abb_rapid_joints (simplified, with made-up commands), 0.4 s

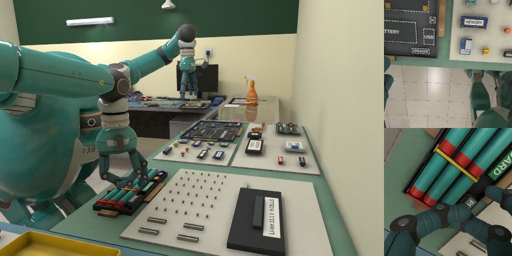R joints 113 89 -84 138 95 -78 33, 368 -232 46, 0 -1 -100, 76 65 -1, 0, tips 0 14 126, 12 50 146, -12 -4 129. L joints 105 104 -49 126 -62 102 -35, 367 313 203, 0 0 -100, 0 -100 0, 126, tips 0 75 145, 12 -74 147, -12 -74 147. Torso joints 373. Base. Camera 698 -738 327, -28 93 -24, 96 28 -2
T_ROB_R: MoveAbsJ [113.0,88.8,-84.3,137.9,95.2,-78.1,32.9], v10, fine, tool0;
T_ROB_R: g_MoveTo 0.0;
T_ROB_R: Set_thumb [0.0,14.0,125.9];
T_ROB_R: Set_index [11.5,50.5,146.1];
T_ROB_R: Set_middle [-11.5,-3.9,129.4];
T_ROB_L: MoveAbsJ [105.4,103.5,-49.1,126.3,-62.1,101.8,-35.5], v10, fine, tool0;
T_ROB_L: g_MoveTo 126.1;
T_ROB_L: Set_thumb [0.0,75.1,145.4];
T_ROB_L: Set_index [11.5,-74.1,146.5];
T_ROB_L: Set_middle [-11.5,-74.1,146.5];
Set_torso [372.7];
Set_base [0.0,0.0,0.0];

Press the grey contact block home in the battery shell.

T_ROB_R: MoveAbsJ [110.2,96.1,-84.5,137.3,94.9,-77.0,24.6], v150, fine, tool0;
T_ROB_R: Set_thumb [0.0,20.1,120.9];
T_ROB_R: Set_index [11.5,50.5,146.4];
T_ROB_R: Set_middle [-11.5,-18.5,116.2];
T_ROB_L: MoveAbsJ [105.3,103.5,-49.1,126.3,-62.2,101.8,-35.5], v10, fine, tool0;
